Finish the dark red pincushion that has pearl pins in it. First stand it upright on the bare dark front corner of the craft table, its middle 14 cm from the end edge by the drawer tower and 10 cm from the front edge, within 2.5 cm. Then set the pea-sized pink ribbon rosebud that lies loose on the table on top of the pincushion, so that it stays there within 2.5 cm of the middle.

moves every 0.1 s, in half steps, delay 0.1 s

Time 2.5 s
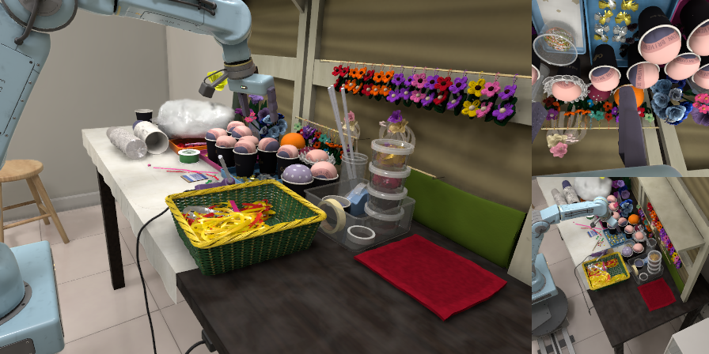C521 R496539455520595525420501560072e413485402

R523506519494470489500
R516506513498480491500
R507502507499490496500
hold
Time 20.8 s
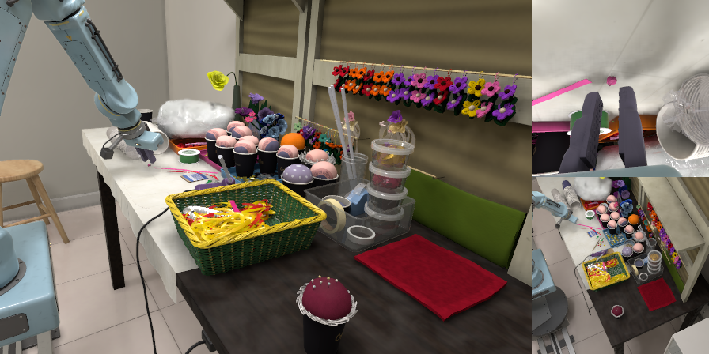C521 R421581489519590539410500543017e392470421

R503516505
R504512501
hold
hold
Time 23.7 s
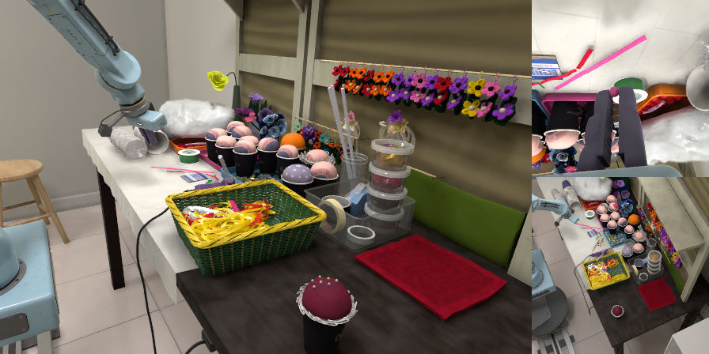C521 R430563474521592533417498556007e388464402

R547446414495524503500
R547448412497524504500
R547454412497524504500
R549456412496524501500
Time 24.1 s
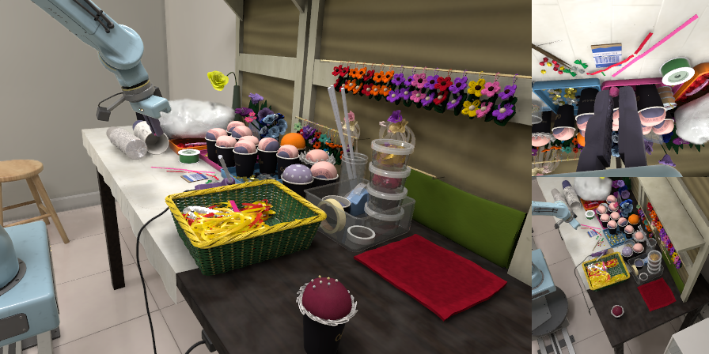C521 R440551455524593527429498570007e380461390

R552460409496526501500
R550464406498526502500
R552470407498524502500
R554474405498524500500
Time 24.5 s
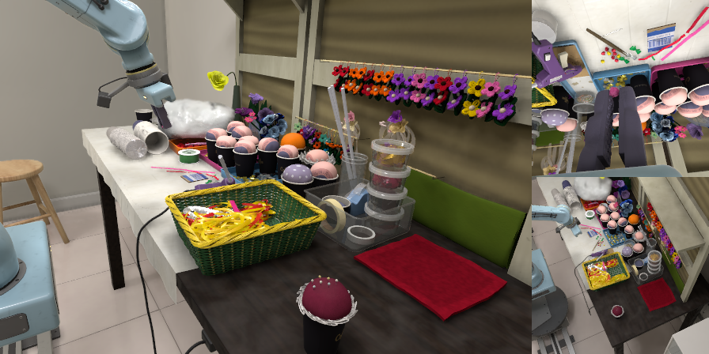C521 R451542435527594520444498583007e374460383

R557480404498526500500
R552486405498526500500
R555490403498526500500
R555494401498524500500
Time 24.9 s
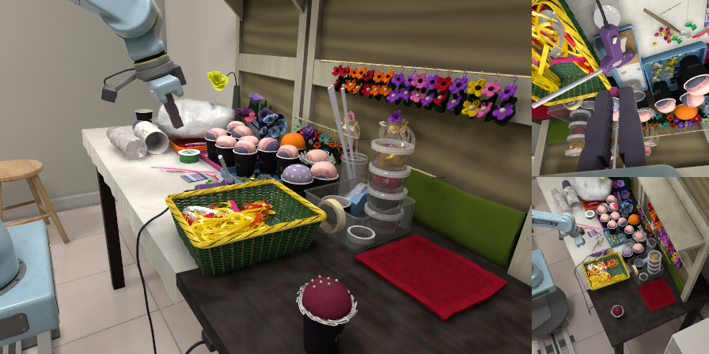C521 R463538414530594514460499592007e375460382

R557498404498524500500
R557502404498526498500
R557504404498526498500
R557508404498526498500
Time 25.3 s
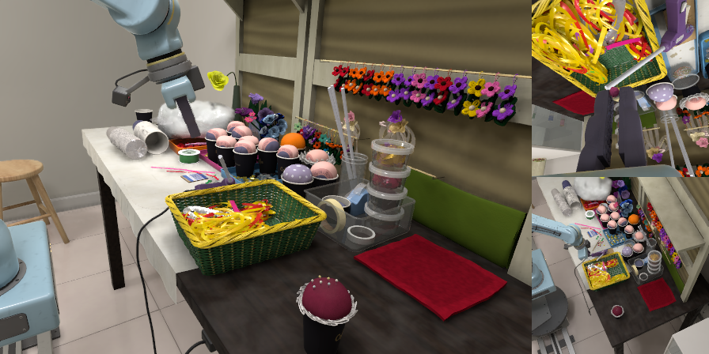C521 R475537392532594507478500598007e381461382

R559512404498524498500
R558516406499524496500
R562520407499526496500
R562524409499526496500
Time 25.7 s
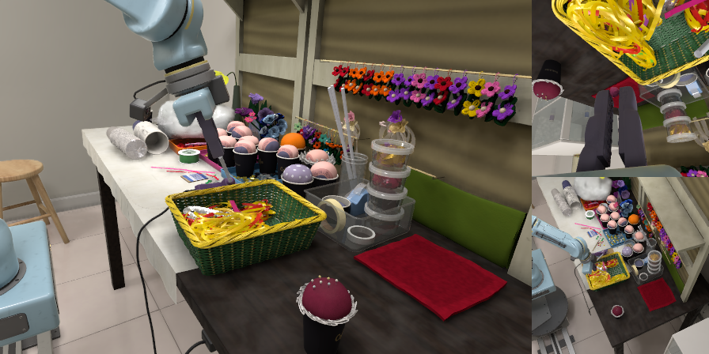C521 R487539371535594500497501600007e394463383

R561526411499524494500
R559530412499524494500
R561534413499524494500
R560534418501524494500
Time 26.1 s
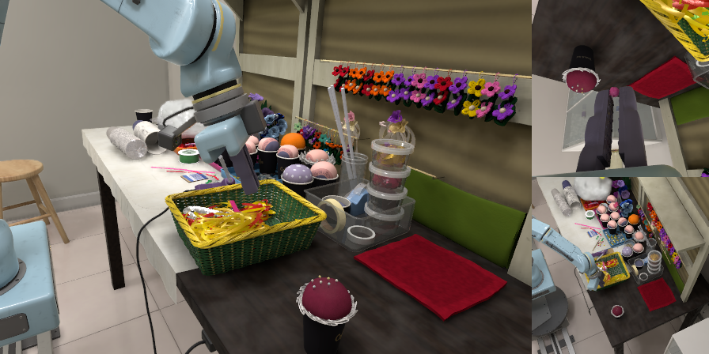C521 R501545351537592493516501599007e410468381

R549530431501520494500
R540524447499516496500
R528516463499512496500
R517510477500506498500
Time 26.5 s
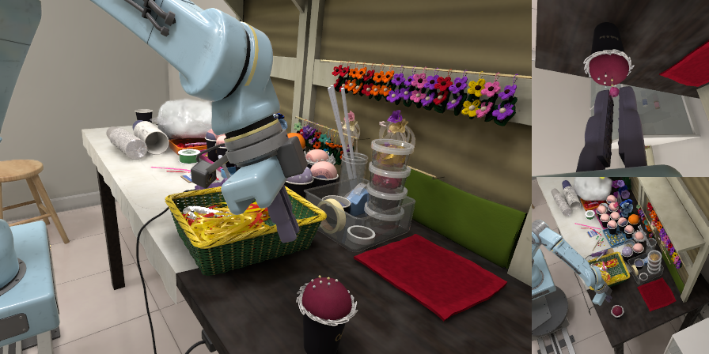C521 R512552336539591487531500595007e424474377

hold
R502502498
hold
hold
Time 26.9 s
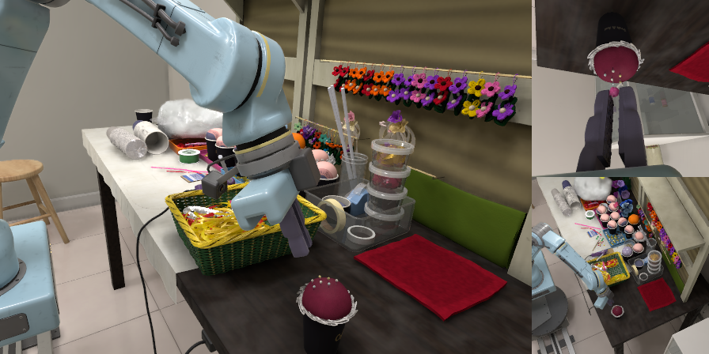C521 R514553333539591486533500594007e426476375

R507502497500502500500
R513504495
R522510490498502500500
R527514489498502498500
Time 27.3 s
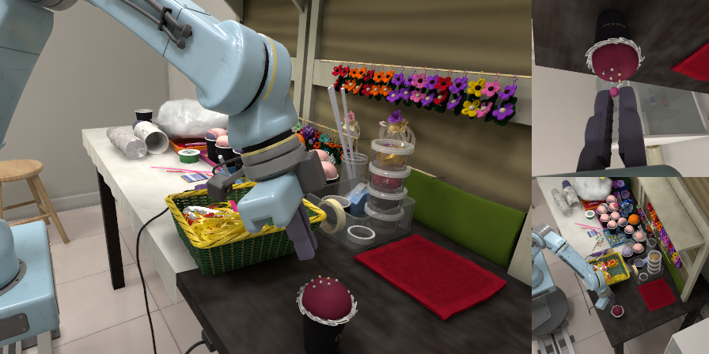C521 R516554332539591486534500594007e428477375

R524514491
R518516493
R509516498
R502516498
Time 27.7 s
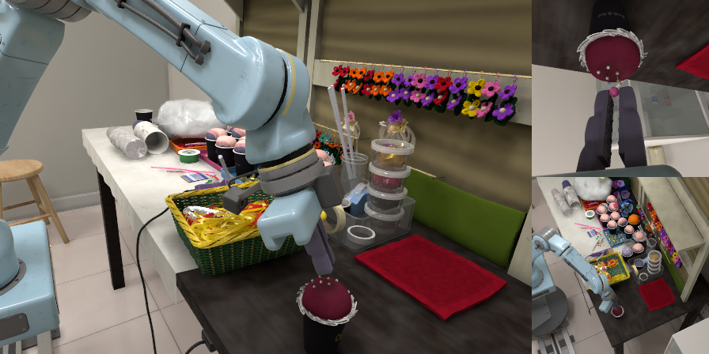C521 R521557330540590485535500594007e432481374

R500512500
R500510500
R500506500
R500506500
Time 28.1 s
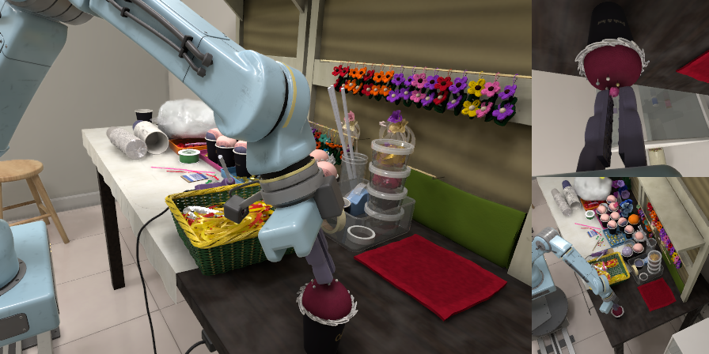C521 R521560330540590485535500594007e434481374

hold
R500502500500502500506
hold
hold
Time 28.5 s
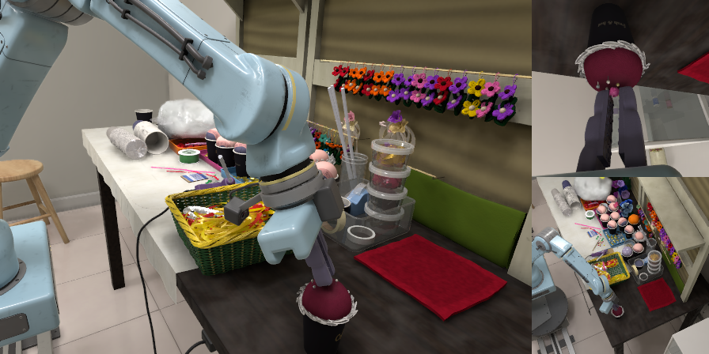C521 R521560330540590485535500594009e434482374

hold
hold
R502496502
R502492502
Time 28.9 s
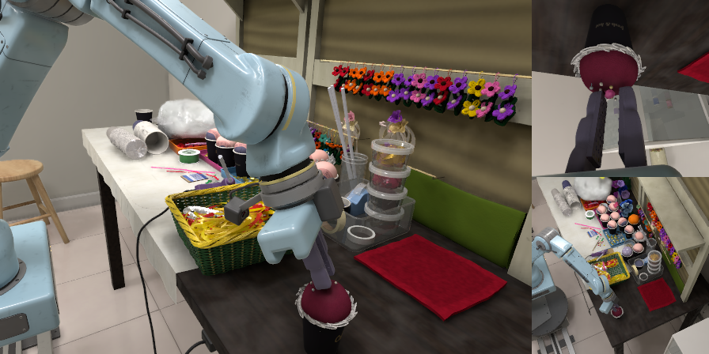C521 R521560330540590485535500593013e434482374

R500484502
R496480501500500500540
R487478505500500500540
R474476509500500500540
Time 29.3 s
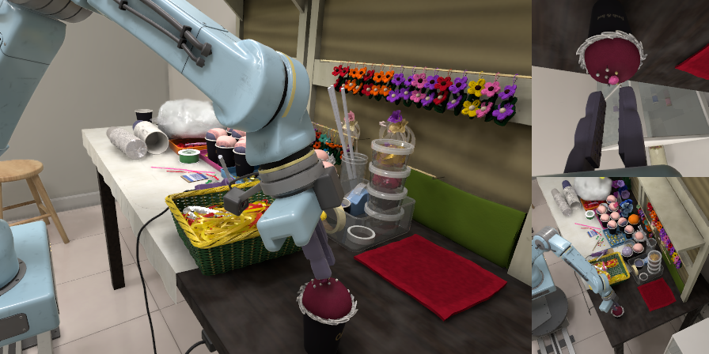C521 R520557330540590485535500594018e433481374

R461468512500500500540
R450462516500500500536
R452464517
R458470516
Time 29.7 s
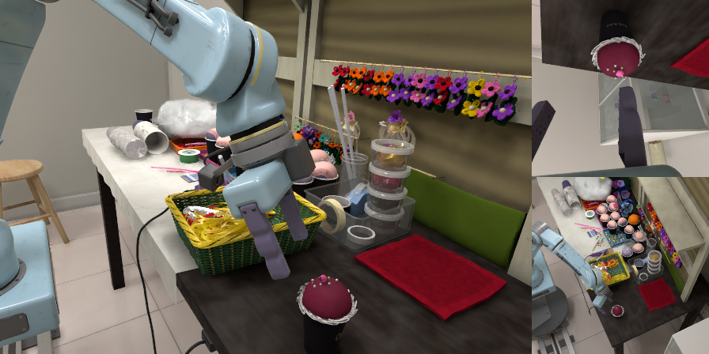C521 R511550334540590485535500594071e424475377

R471480510
R482486507
hold
R498498500
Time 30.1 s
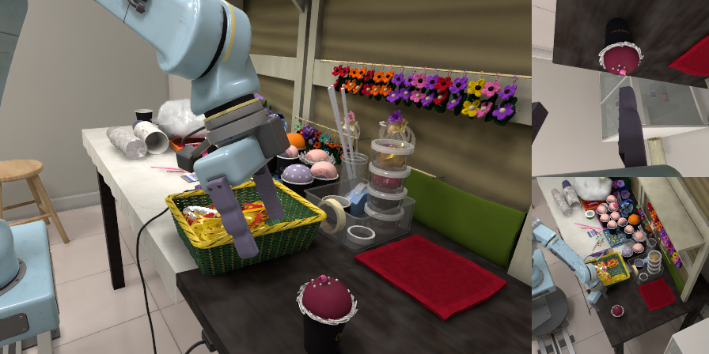C521 R505546335540590485535500593072e417471378

hold
R500500500
hold
hold
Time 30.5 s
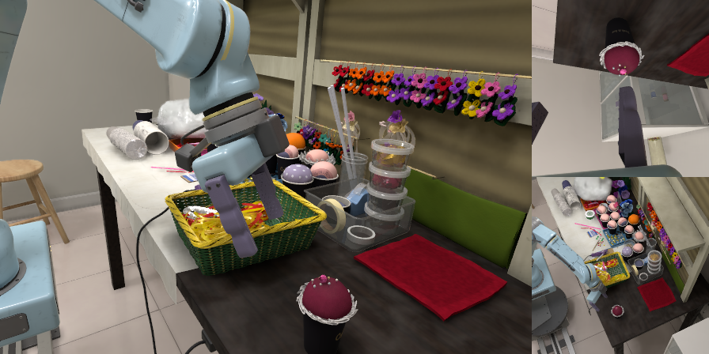C521 R505545335540590485535500594072e416470378

hold
hold
hold
hold
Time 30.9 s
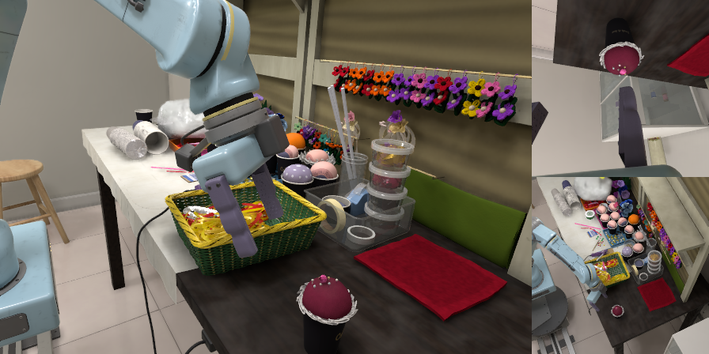C521 R505545335540590485535500594072e416470378

done
